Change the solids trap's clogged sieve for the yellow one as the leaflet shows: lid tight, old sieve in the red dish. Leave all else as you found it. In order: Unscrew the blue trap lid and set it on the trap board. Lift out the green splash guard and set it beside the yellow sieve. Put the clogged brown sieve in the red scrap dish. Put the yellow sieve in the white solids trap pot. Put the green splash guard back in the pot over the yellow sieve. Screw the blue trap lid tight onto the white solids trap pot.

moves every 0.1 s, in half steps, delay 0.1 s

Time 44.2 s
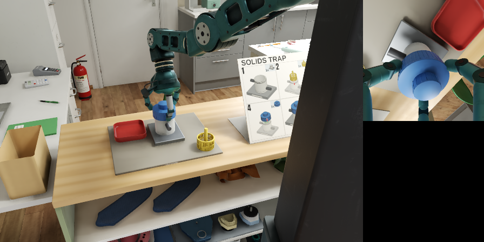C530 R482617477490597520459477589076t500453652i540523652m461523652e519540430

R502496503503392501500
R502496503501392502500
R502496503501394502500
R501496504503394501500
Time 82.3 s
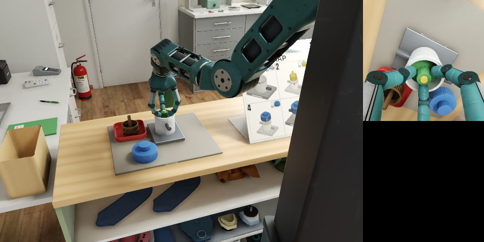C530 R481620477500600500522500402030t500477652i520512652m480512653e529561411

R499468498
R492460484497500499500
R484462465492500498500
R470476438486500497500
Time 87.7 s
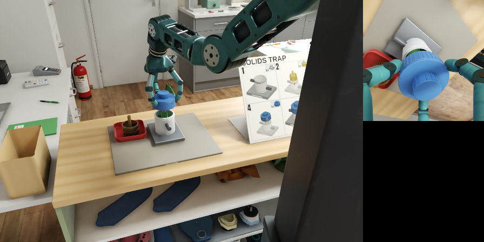C530 R482607478510597479543477413077t500453652i541523652m459524652e524551422

hold
R500500500500498500500
R500500500
hold
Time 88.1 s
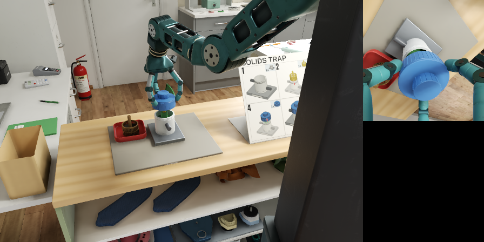C530 R481607478510597479544477413077t500453652i541523652m459524652e524551422

R500506500
R500518500501500502500
R500530500
R502534499
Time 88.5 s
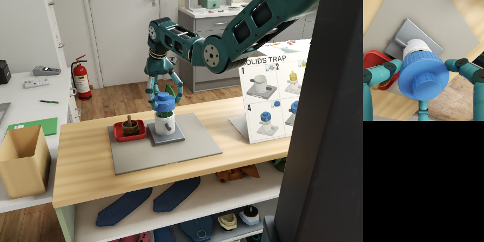C530 R481610478509597480544478413077t500453652i541523652m459524652e524551422

R500530500503500501500
R500522500
R500516500
R500514500
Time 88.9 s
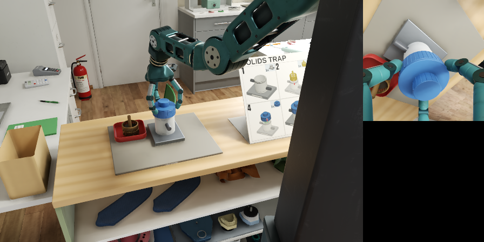C530 R481615478509598481544479413077t500453652i541523652m459524652e524552422

R500508500
R500502500
hold
hold
R500502500498522501500
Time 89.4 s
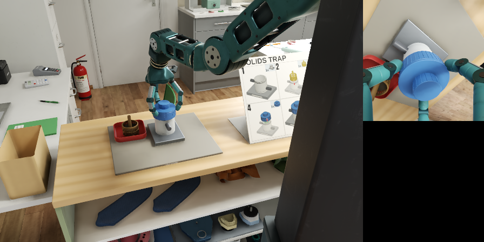C530 R481617478509598481544479413077t500453652i541523652m459524652e524552422

R503502501498548501500
R503502501500576500500
R504504499499596498500
R504504499500606500500
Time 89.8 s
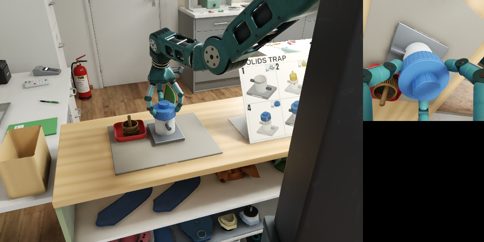C530 R482617478503598479515479404077t500453652i541523652m459524652e524551421

R503502498500608500500
R503502498500608500500
R503504498497610499500
R502502496498610501500
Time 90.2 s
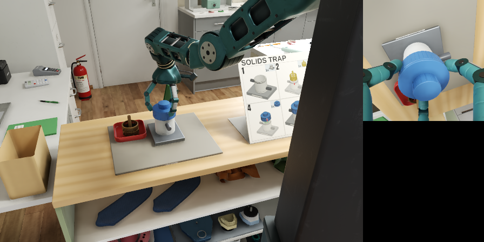C530 R482617478487598483444479420077t500453652i541523652m459524652e521549423

R502502496500608500500
R499502496500608500500
R499502496498608501500
R499502496498608501500
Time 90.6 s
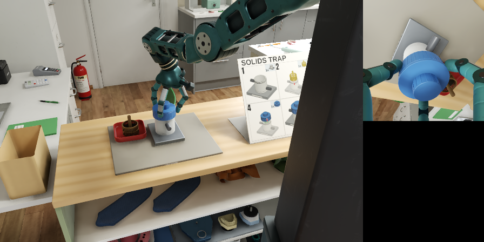C530 R482617477479598498404478483077t500453652i541523652m459524652e519544426

R498502497498608501500
R498502497498608501500i488492498m512492497
R496502498498608501500i488492498m512492497
R496502498498610501500i488492498m512492498
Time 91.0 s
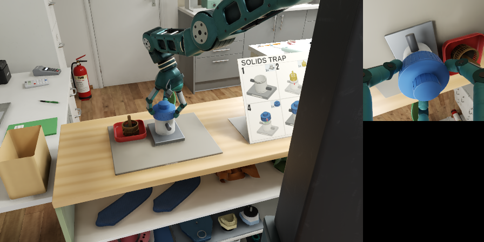C530 R482617477483598513420478556077t500453652i541523652m459524652e517539429

R496502498500610500500i489492498m512492498
R496502501501608502500i489492498m512492498
R496502501501608502500i489492498m512492498
R496502501500608500500i489492498m512492498
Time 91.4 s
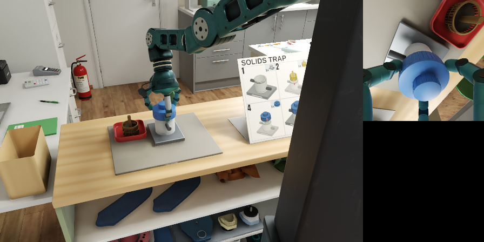C530 R482617477497598522483478596078t500453652i540523652m459524652e518538431

R497504502500604500500i489492498m512492498
R497502502501584502500i488492498m512491497
R498502501501560502500i489492498m513491497
R500502500500532500500i489492498m512491497
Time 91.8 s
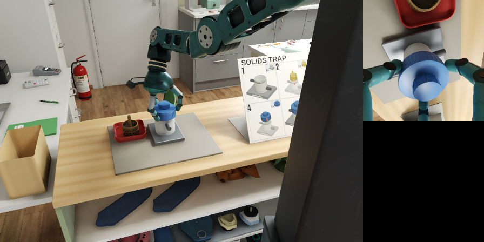C530 R481617477512598518550478584078t500454652i541523652m459524652e521543429

R500502500i488492498m512492498
Ri488492498m512492498
Ri488492498m512492498
Rt500507499i491494498m509494498
Rt500502500i497498500m503498500
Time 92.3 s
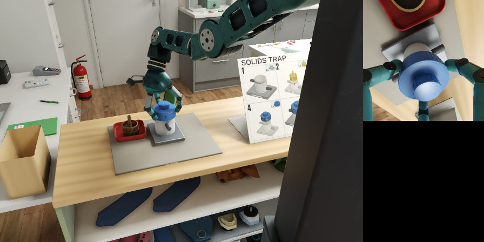C530 R481617477514598516562479576078t500453652i541523652m459524652e522544428

Rt500499500i501500500m499500500
Rt500499500m499501500
Rt500498500i501501500m499501500
Rt500498500i502501500m498501500
Rt500494500i505503500m496503500
hold
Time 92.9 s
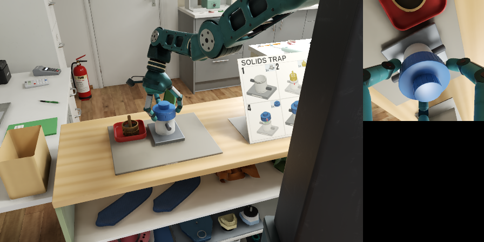C530 R481618477514598516562478576084t500450652i543525652m456525652e522544428

hold
hold
R500500500500496500500
R500500500500478500500
R502500499500454500500
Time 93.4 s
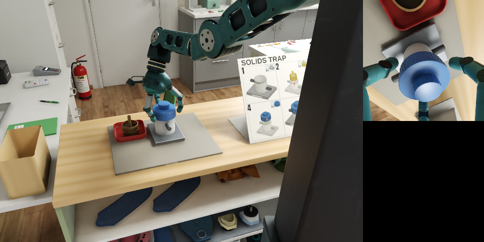C530 R481618477514598516561478576092t500446652i547527652m453527652e522544428

R503498501500426500500
R504498499500404500500
R504498499500392500500
R504498499500390500500
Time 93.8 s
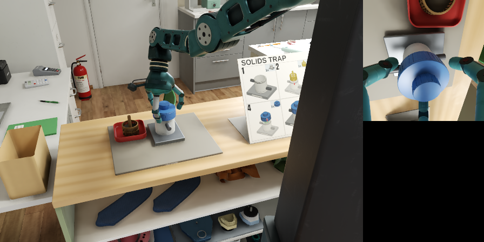C530 R481618477504598521518478596092t500446652i547527652m453527652e520540430

R504498499500390500500
R504500499499390498500
R503500501499390498500
R501498502500390500500
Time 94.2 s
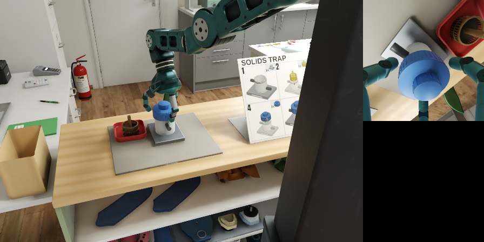C530 R482618477488598518444478580092t500446652i547527652m453527652e518537431

R501500502498390501500
R501500502500390500500
R499498503500390500500
R499500503500390500500
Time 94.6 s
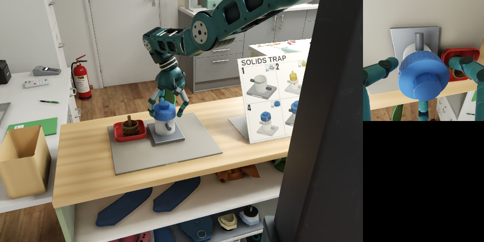C530 R482617477478598503404478516092t500446652i547527652m453527652e518540429

R498498504500390500500
R497500502500390500500
R497500502501390502500
R498500501501394502500
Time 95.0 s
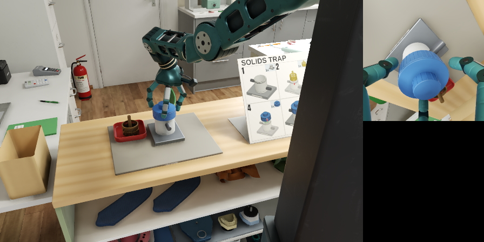C530 R482617478483597486422478442092t500446652i547527652m453527652e519545425

R499500503501414502500
R499500503501440502500
R500500500500470500500
R499500498500490500500
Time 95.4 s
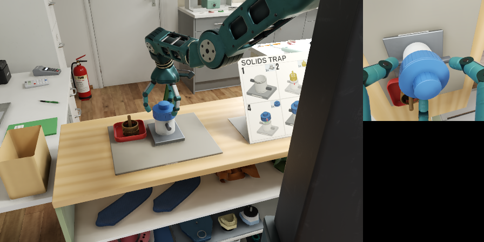C530 R482617478493597478470477407092t500446652i547527652m453527652e522549423

hold
hold
Rt500503500i497498500m503499500
Rt500509500i492496500m507496500
Rt500512500i489494500m510494500
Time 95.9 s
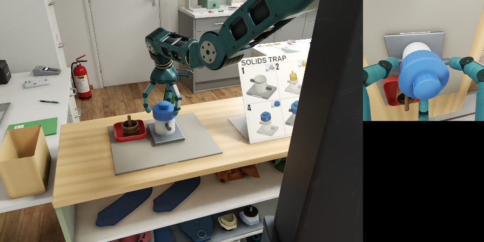C530 R482617478494597478475477406091t500446652i547527652m453527652e522549423

Rt500503500i496498500m504498500
Rt500510499i487493498m512493498
Rt500519496i476486494m523487494
R500500500500504500500t500524494i470483490m529483490
R502500499500522500500
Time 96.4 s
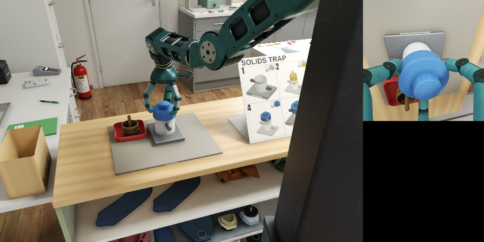C530 R482617478494597478474477406077t500453652i541524652m460523652e522549423

R503498498498544501500m527484491
R503498498498574501500
R505500497498596501500
R504498495498606501500
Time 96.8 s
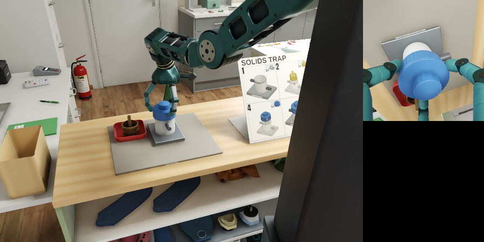C530 R482617478488597481447478418076t500454652i541524652m460523652e521548423

R502498496498608501500
R502498496498608501500
R501498494499608503500
R499498496499608503500
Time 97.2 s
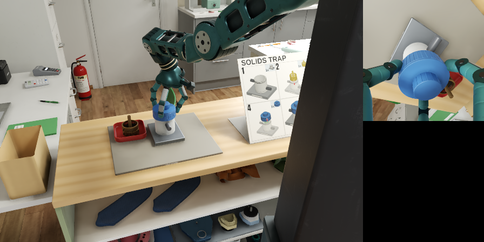C530 R482618477478598495405478478076t500454652i541523652m460523652e519543426

R499498496499608503500
R498498497499608503500
R498498497501608502500
R496498498501608502500
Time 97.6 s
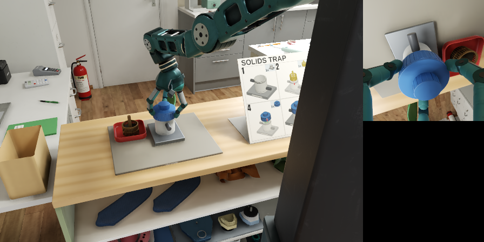C530 R482618477481597512417477552076t500454652i541523652m460523652e518540429

R496498498501608502500
R494498499501608502500
R494498499501608502500
R496498501501608502500
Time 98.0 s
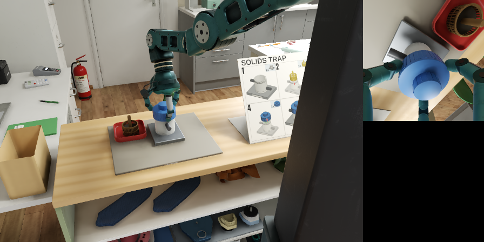C530 R482618477496597522478478595076t500454652i541523652m460523652e519539430

R496498501503608501500
R495498503503608501500
R495498503503608501500
R498498504502608499500
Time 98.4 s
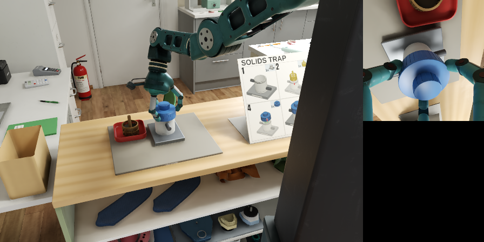C530 R481618477512597519551478583076t500454652i541523652m460523652e522544428

R498498504502604499500
R498498504502584499500i472482491
R499498503502560499500i472482491
R498498501502532499500i472482491
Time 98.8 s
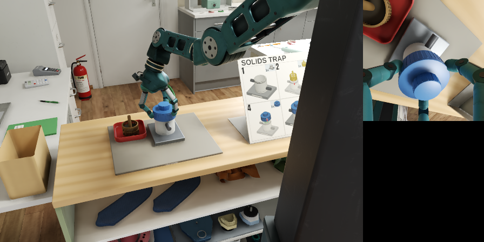C530 R481618477521597506593478529076t500454652i541523652m460523652e524548426

Ri472482491
Ri472482491
Ri472482491
Rt500517496i478486494m521488494
